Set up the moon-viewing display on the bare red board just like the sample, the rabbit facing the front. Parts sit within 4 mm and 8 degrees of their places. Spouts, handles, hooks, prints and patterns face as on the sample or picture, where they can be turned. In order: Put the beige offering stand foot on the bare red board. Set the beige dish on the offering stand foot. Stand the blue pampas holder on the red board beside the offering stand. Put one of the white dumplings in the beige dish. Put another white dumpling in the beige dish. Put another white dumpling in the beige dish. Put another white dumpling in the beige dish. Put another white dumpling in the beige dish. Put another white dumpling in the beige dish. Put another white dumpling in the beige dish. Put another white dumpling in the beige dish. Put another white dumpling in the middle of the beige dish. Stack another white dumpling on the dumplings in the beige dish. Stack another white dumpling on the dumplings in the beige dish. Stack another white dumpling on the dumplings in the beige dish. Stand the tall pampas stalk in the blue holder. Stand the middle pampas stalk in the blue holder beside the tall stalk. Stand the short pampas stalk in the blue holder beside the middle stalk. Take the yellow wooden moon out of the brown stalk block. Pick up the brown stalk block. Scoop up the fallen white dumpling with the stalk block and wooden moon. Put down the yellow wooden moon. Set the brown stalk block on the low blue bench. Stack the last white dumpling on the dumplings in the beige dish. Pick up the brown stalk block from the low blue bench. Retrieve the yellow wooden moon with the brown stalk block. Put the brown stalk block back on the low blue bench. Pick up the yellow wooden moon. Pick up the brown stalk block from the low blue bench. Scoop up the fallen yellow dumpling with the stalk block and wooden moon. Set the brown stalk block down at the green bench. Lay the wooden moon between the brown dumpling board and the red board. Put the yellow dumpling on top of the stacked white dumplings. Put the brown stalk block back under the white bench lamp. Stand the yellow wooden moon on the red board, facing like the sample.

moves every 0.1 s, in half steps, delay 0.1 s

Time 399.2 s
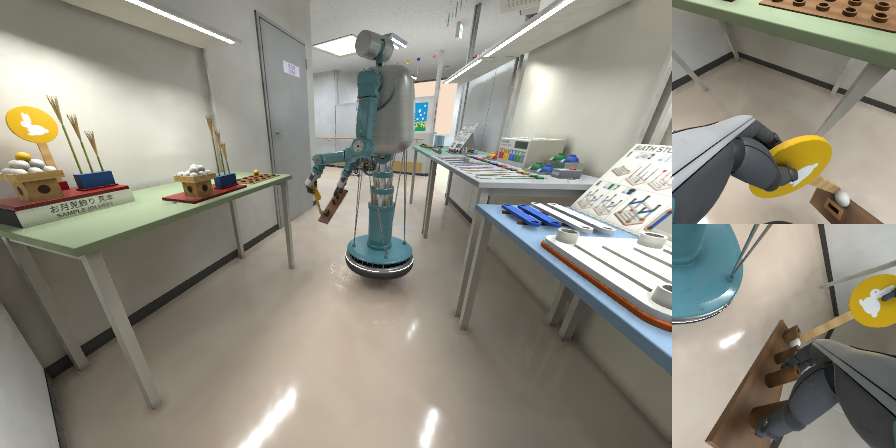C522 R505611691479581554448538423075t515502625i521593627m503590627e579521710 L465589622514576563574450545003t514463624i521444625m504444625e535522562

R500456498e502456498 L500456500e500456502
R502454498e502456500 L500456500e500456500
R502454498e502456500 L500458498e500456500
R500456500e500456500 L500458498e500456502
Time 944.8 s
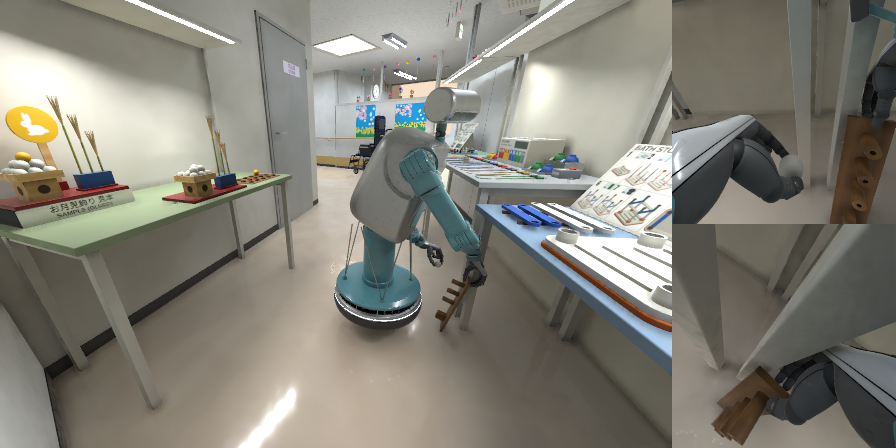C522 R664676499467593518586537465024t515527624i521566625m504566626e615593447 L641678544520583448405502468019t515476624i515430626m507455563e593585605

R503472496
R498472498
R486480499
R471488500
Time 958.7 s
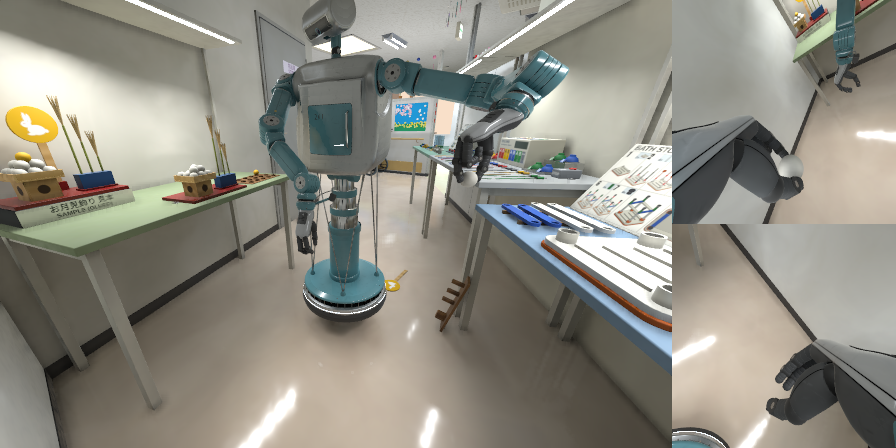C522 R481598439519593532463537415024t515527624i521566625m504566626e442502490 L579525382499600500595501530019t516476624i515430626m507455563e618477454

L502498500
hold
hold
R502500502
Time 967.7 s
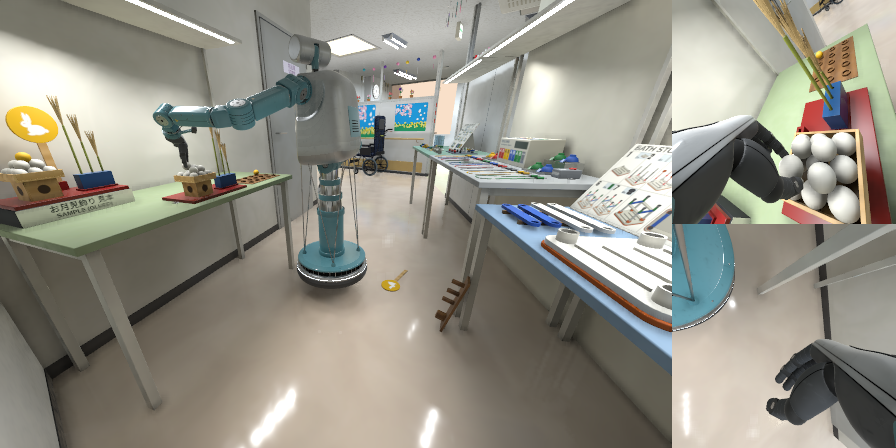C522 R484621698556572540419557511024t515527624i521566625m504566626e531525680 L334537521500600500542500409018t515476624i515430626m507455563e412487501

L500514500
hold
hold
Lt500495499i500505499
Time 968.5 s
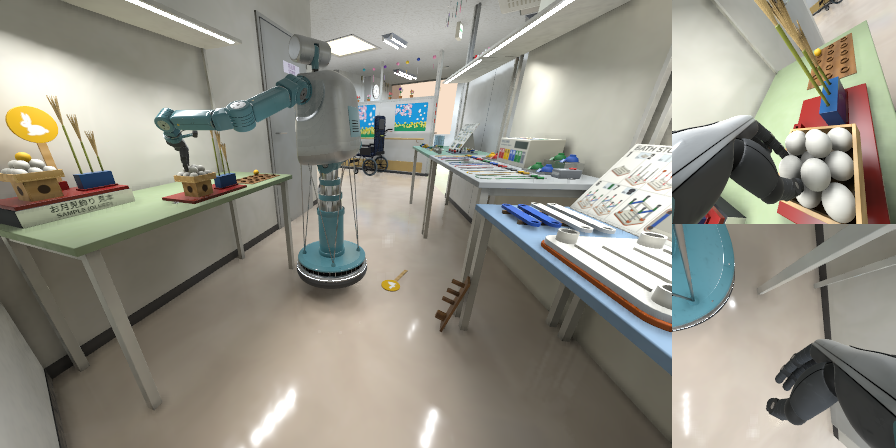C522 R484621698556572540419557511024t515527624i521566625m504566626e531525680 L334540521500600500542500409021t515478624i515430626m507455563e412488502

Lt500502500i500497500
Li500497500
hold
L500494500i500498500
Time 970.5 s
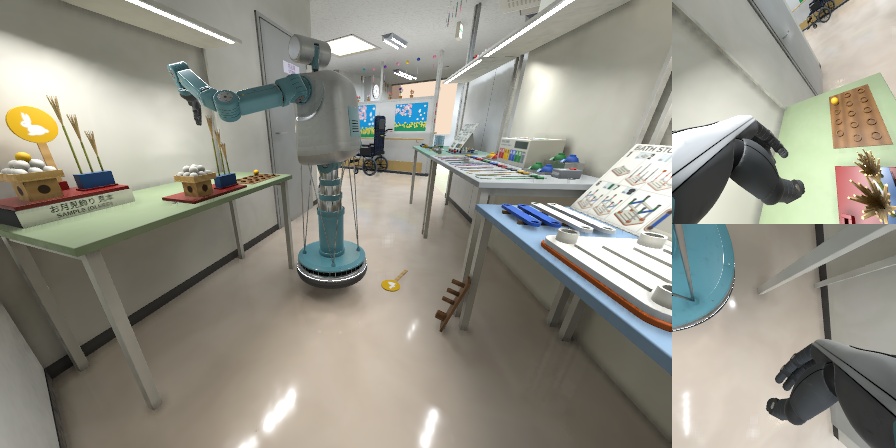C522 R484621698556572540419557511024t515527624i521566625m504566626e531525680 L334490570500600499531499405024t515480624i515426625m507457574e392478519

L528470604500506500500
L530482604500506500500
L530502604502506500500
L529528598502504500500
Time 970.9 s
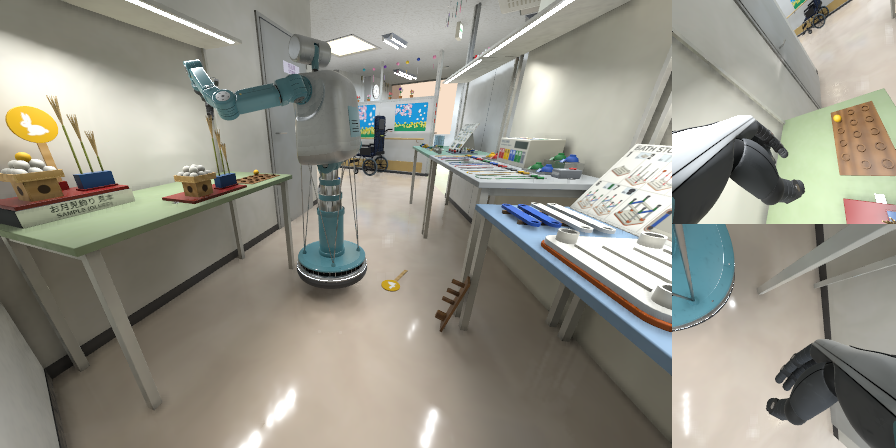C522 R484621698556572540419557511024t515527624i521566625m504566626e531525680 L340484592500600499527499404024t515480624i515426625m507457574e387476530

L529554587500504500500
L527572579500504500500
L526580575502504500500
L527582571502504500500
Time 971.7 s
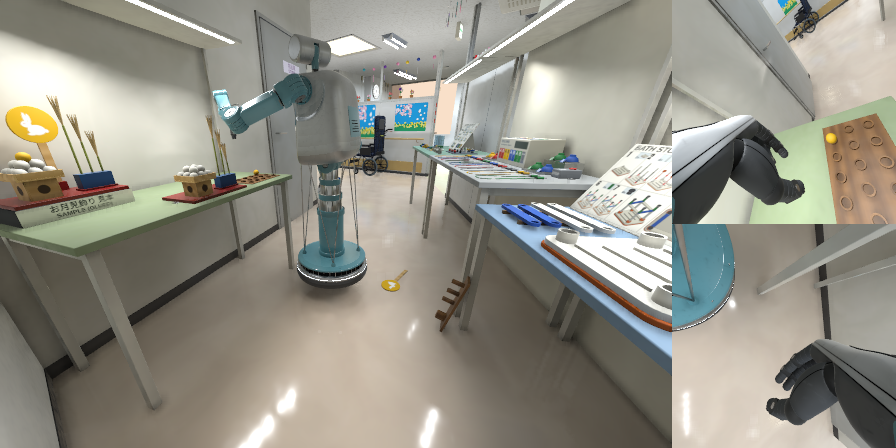C522 R484621698556572540419557511024t515527624i521566625m504566626e531525680 L351512627500600499521499402024t515480624i515426625m507457574e388491548

L525584568500504500500
L525582568500504500500
L527582571
L527582571502504500500
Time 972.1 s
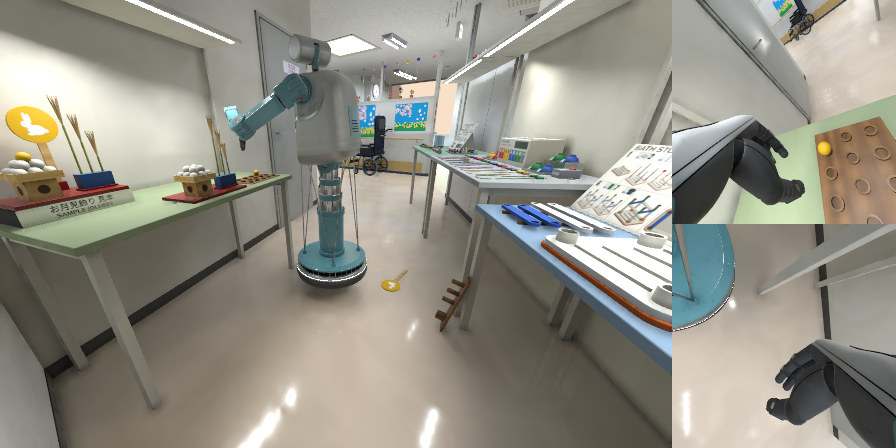C522 R484621698556572540419557511024t515527624i521566625m504566626e531525680 L356530642500600499518499402024t515480624i515426625m507457574e392499558

L525584570
L523584566500504500500
L523582558
L516570542
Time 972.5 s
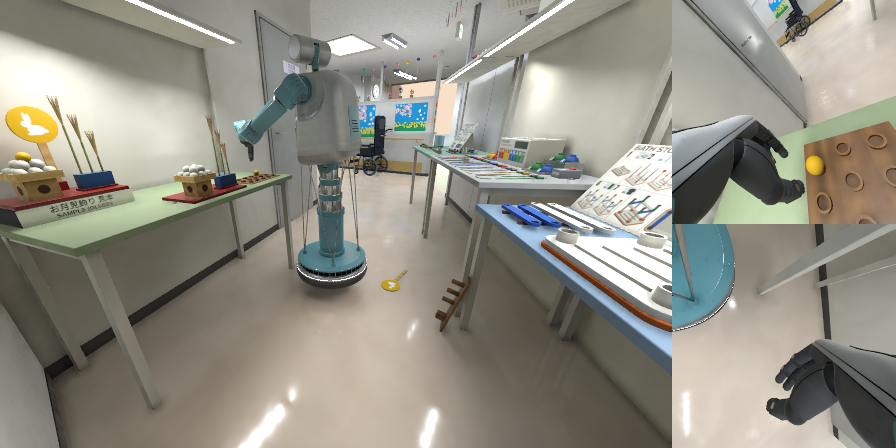C522 R484621698556572540419557511024t515527624i521566625m504566626e531525680 L362548656501600500516500401024t515480624i515426625m507457574e397504570

L506552520
L501532504
hold
hold
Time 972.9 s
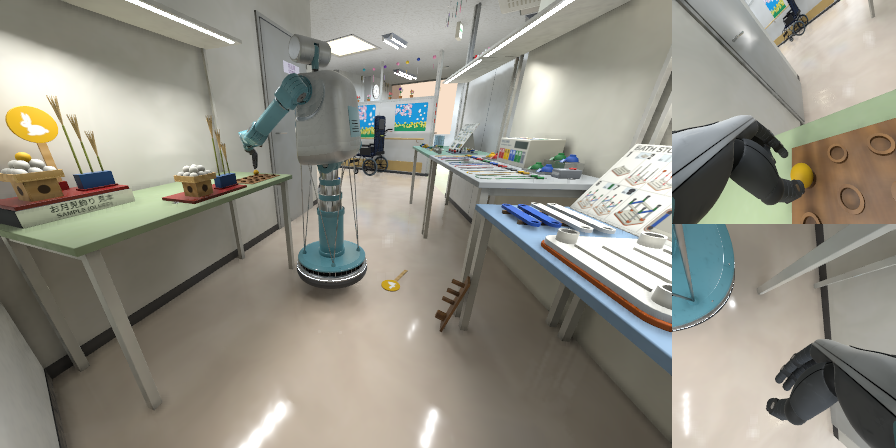C522 R484621698556572540419557511024t515527624i521566625m504566626e531525680 L364559662500600500515499401024t515480624i515426625m507457574e401506577

hold
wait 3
L498500500
L498500500500502500500
hold
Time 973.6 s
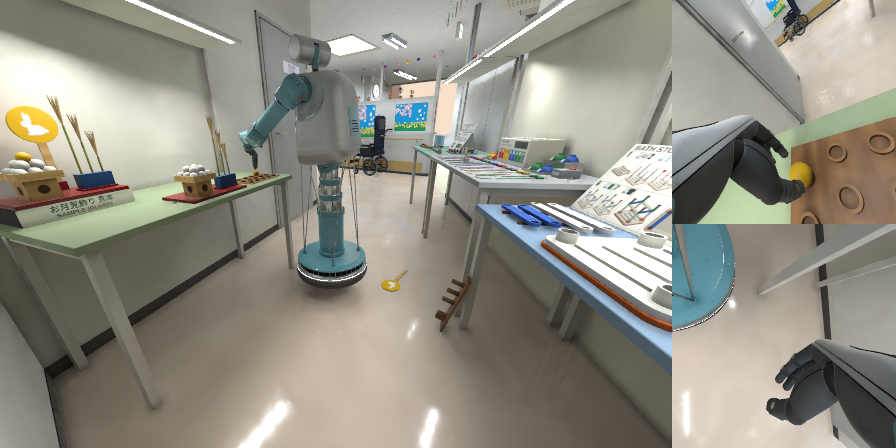C522 R484621698556572540419557511024t515527624i521566625m504566626e531525680 L364560662500600500515500401024t515480624i515426625m507457574e401506577

hold
L498506498t500503500i500497500
L498514498
L498520498i500497500
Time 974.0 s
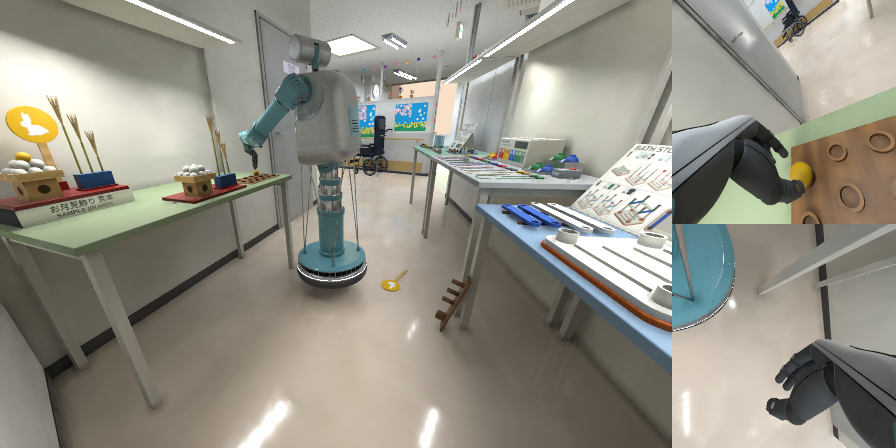C522 R484621698556572540419557511024t515527624i521566625m504566626e531525680 L364560662500600500514500401024t515481624i515426626m507457574e401506577

L500524500
L500524500
L500520500
L500512500
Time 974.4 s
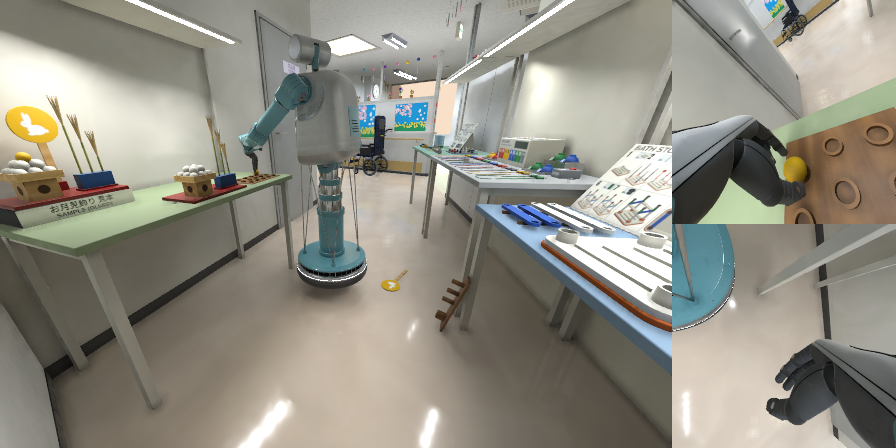C522 R484621698556572540419557511024t515527624i521566625m504566626e531525680 L363565661500600500514500401028t515483624i515423626m507457575e402506578

hold
hold
hold
Lt500494500i500506500
Lt500488500i500512500
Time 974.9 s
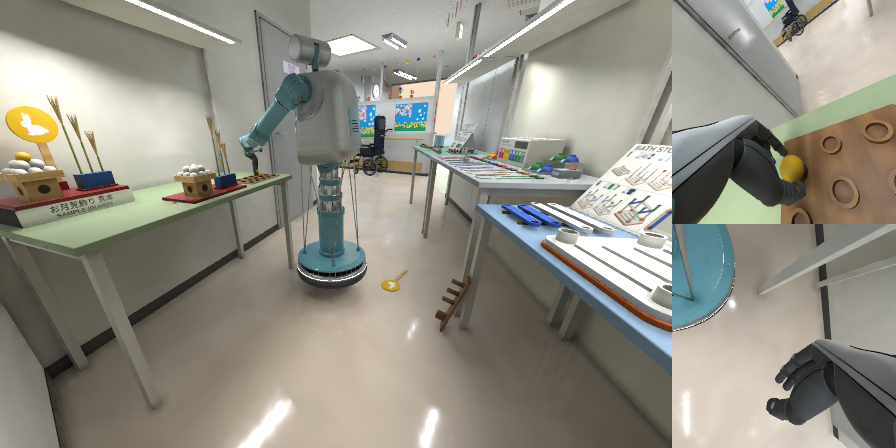C522 R484621698556572540419557511024t515527624i521566625m504566626e531525680 L363566661500600500514500401028t515483624i515423626m507457575e403507578

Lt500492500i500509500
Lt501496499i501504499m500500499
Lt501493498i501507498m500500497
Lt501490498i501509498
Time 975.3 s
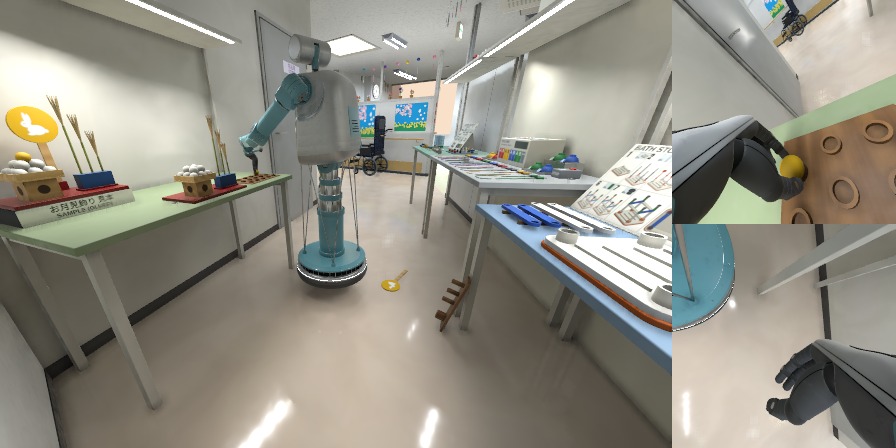C522 R484621698556572540419557511024t515527624i521566625m504566626e531525680 L363566661500600500514500401018t515477624i515430626m507457574e403507578

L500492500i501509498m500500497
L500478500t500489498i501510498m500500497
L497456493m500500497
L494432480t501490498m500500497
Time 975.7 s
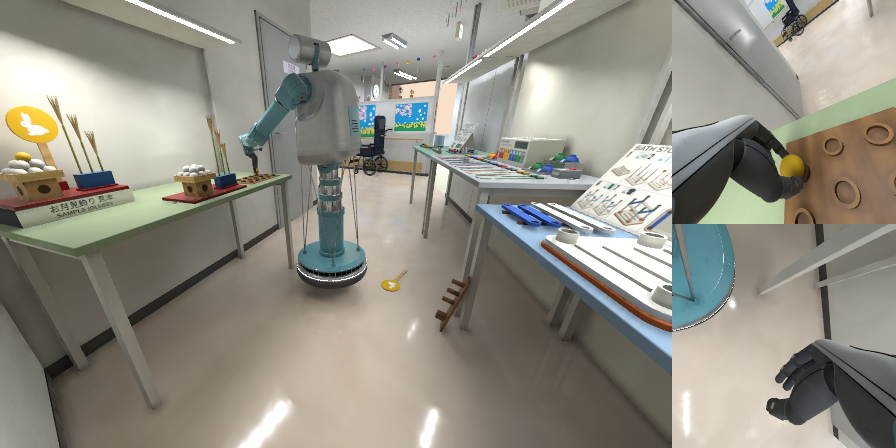C522 R484621698556572540419557511024t515527624i521566625m504566626e531525680 L363563661500600500514500401017t515476624i515430625m507456570e402506578

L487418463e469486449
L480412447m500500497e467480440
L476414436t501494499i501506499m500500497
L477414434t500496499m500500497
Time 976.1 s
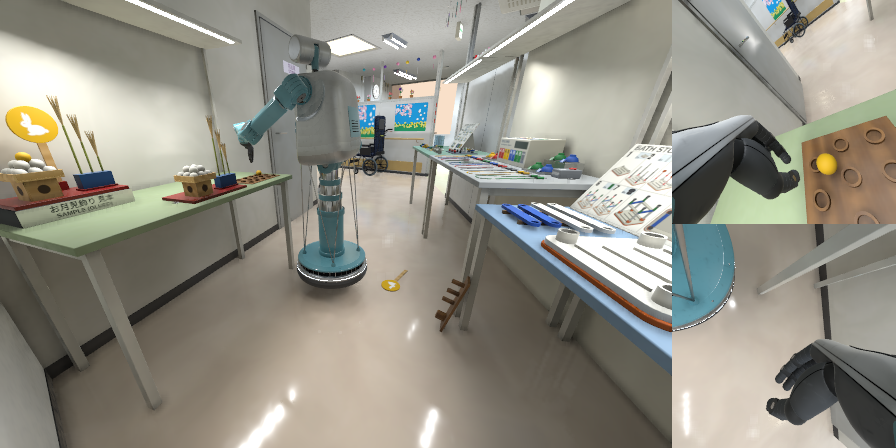C522 R484621698556572540419557511024t515527624i521566625m504566626e531525680 L360546652500600500515500401003t516467622i516439623m507456566e397504568

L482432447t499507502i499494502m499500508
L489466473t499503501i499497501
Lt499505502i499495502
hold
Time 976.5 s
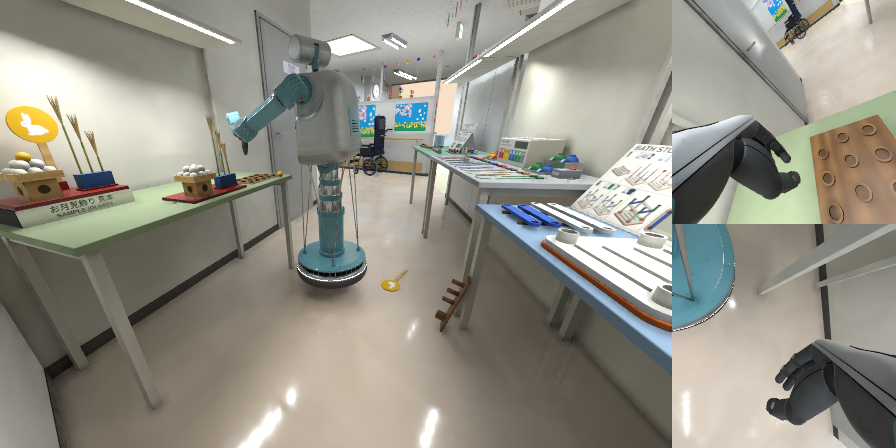C522 R484621698556572540419557511024t515527624i521566625m504566626e531525680 L357534644500600500514500401007t515469623i516437625m506457573e393500559

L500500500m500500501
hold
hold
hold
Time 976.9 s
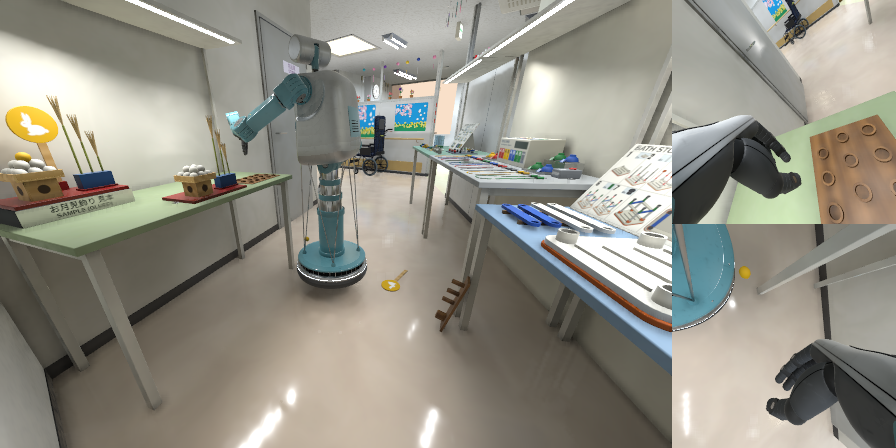C522 R484621698556572540419557511024t515527624i521566625m504566626e531525680 L357534644500600500514500401009t515471624i516435626m506457574e393500559

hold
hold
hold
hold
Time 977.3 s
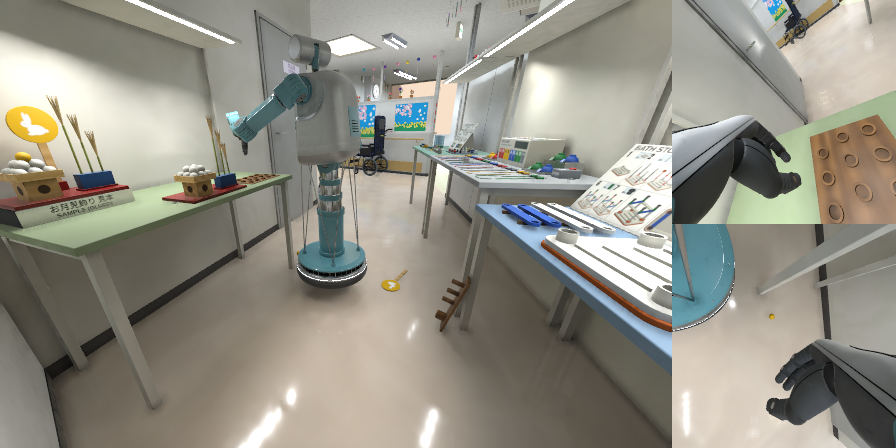C522 R484621698556572540419557511024t515527624i521566625m504566626e531525680 L357534644500600500514500401009t515471624i516435626m506457574e393500559

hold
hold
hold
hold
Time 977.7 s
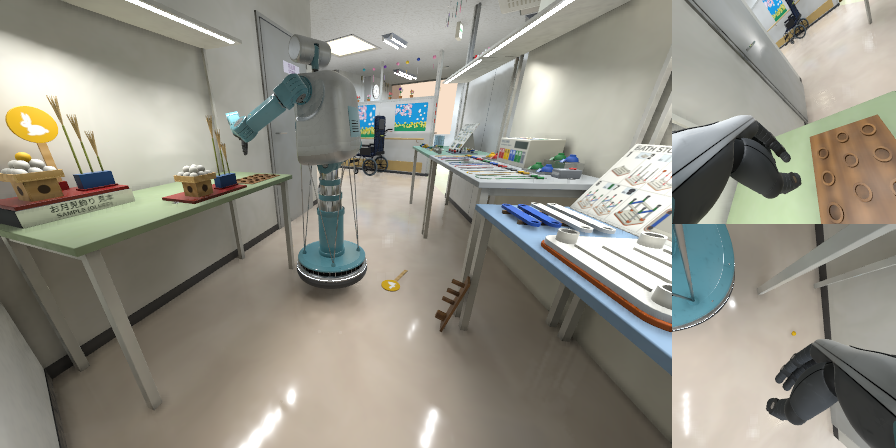C522 R484621698556572540419557511024t515527624i521566625m504566626e531525680 L357534644500600500514500401009t515471624i516435626m506457574e393500559

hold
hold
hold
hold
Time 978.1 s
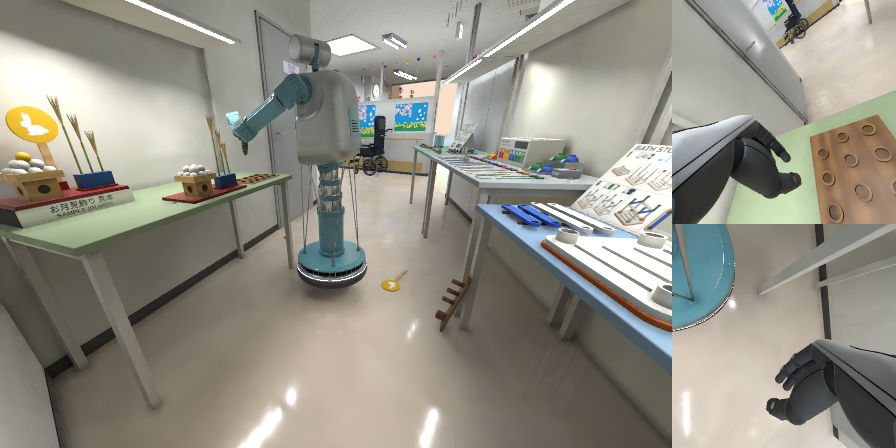C522 R484621698556572540419557511024t515527624i521566625m504566626e531525680 L357534644500600500514500401009t515471624i516435626m506457574e393500559

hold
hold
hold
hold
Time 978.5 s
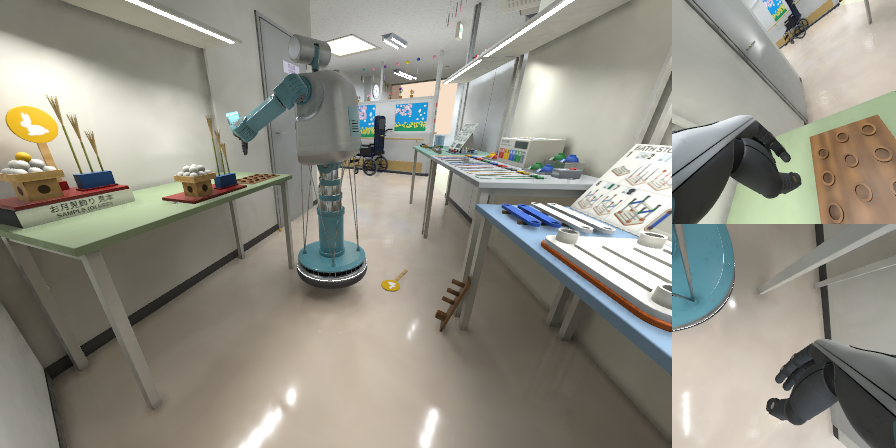C522 R484621698556572540419557511024t515527624i521566625m504566626e531525680 L357534644500600500514500401009t515471624i516435626m506457574e393500559

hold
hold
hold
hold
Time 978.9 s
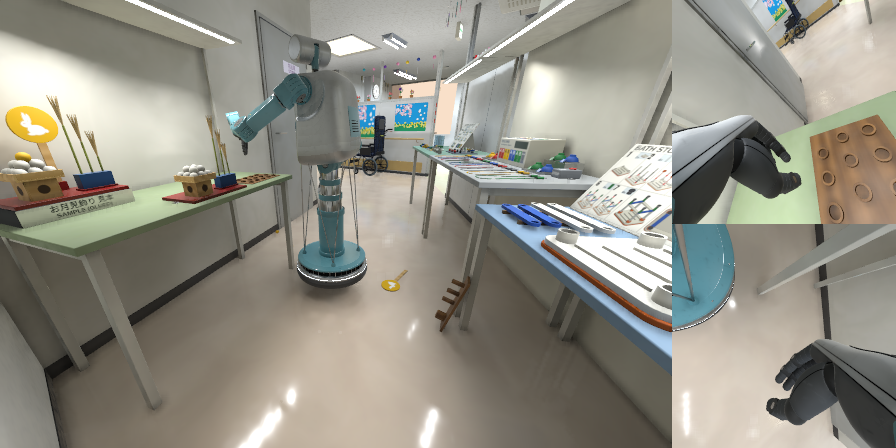C522 R484621698556572540419557511024t515527624i521566625m504566626e531525680 L357534644500600500514500401009t515471624i516435626m506457574e393500559

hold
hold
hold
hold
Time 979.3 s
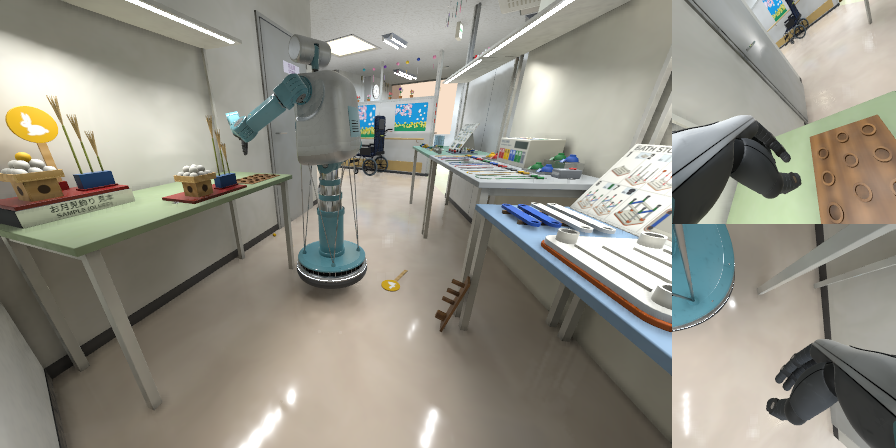C522 R484621698556572540419557511024t515527624i521566625m504566626e531525680 L357534644500600500514500401009t515471624i516435626m506457574e393500559

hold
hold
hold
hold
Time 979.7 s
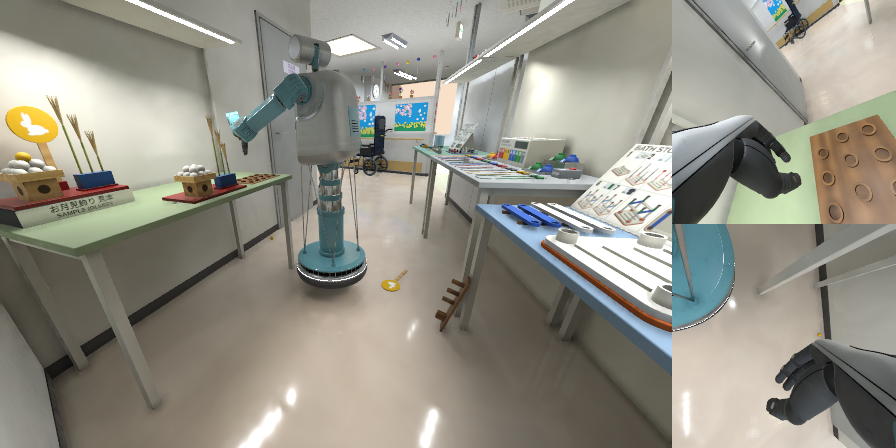C522 R484621698556572540419557511024t515527624i521566625m504566626e531525680 L357534644500600500514500401009t515471624i516435626m506457574e393500559

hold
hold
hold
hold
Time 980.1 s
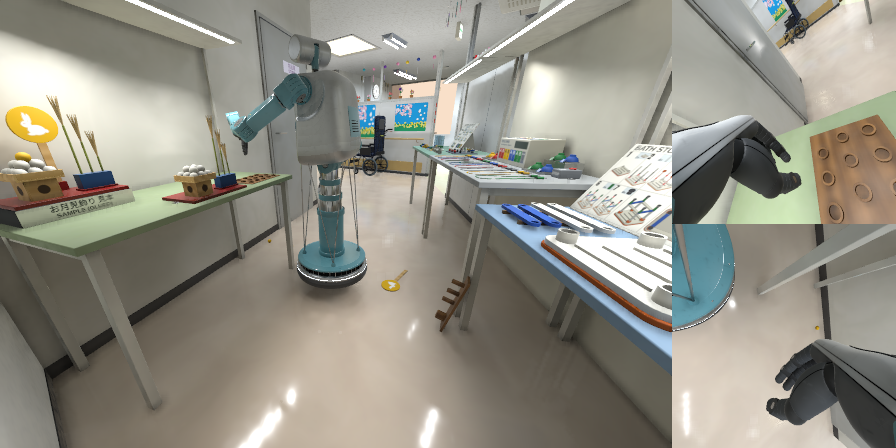C522 R484621698556572540419557511024t515527624i521566625m504566626e531525680 L357534644500600500514500401009t515471624i516435626m506457574e393500559

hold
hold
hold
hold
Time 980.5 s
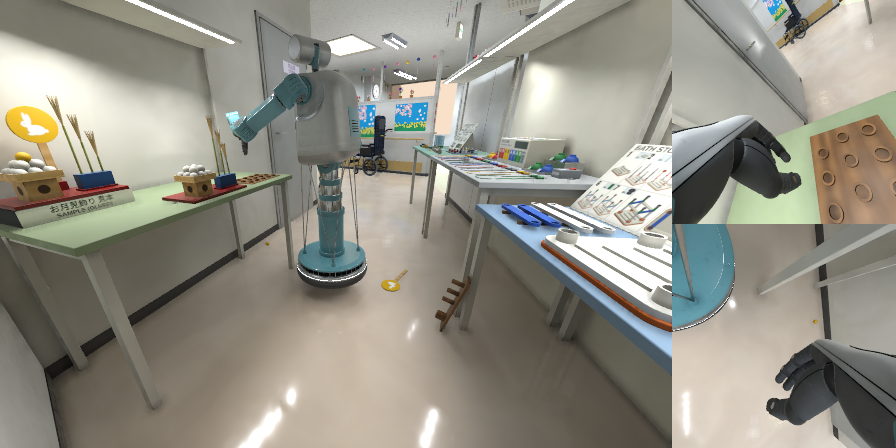C522 R484621698556572540419557511024t515527624i521566625m504566626e531525680 L357534644500600500514500401009t515471624i516435626m506457574e393500559

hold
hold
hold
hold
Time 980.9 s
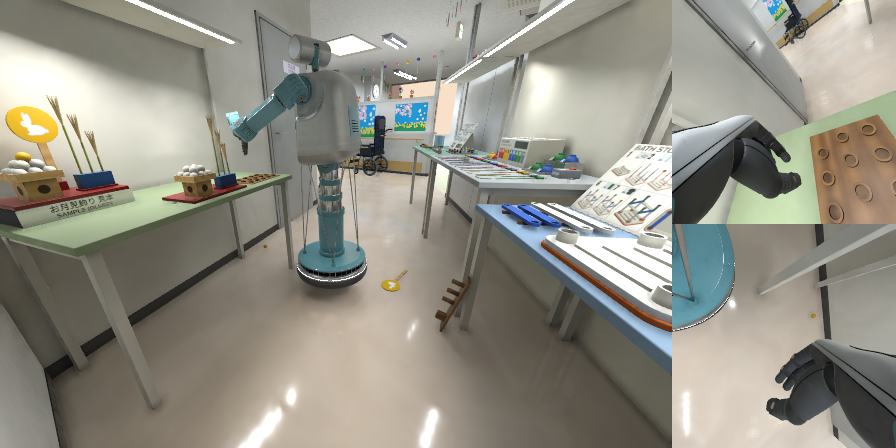C522 R484621698556572540419557511024t515527624i521566625m504566626e531525680 L357534644500600500514500401009t515471624i516435626m506457574e393500559

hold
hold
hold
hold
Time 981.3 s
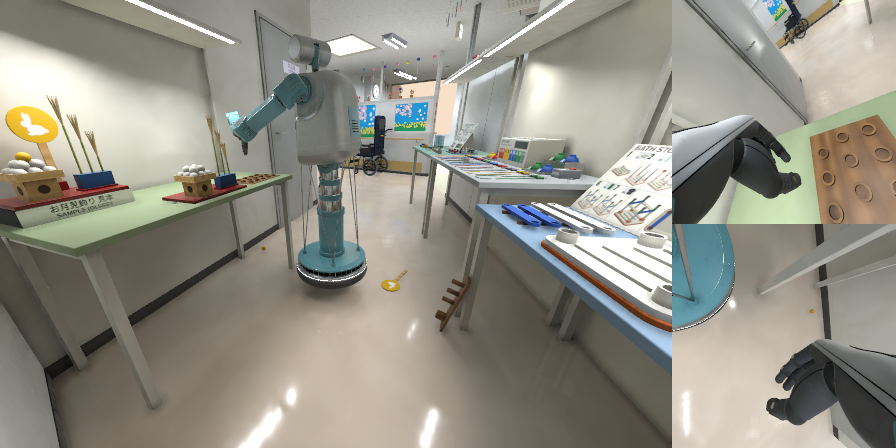C522 R484621698556572540419557511024t515527624i521566625m504566626e531525680 L357534644500600500514500401009t515471624i516435626m506457574e393500559

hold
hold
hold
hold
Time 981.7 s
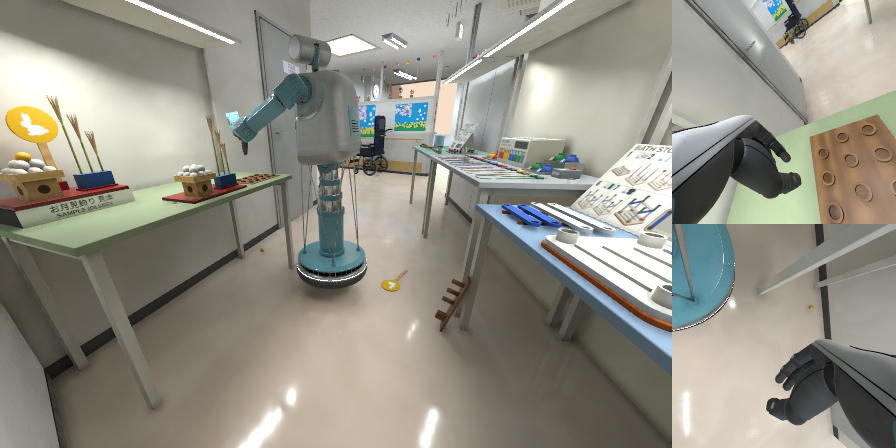C522 R484621698556572540419557511024t515527624i521566625m504566626e531525680 L357534644500600500514500401009t515471624i516435626m506457574e393500559

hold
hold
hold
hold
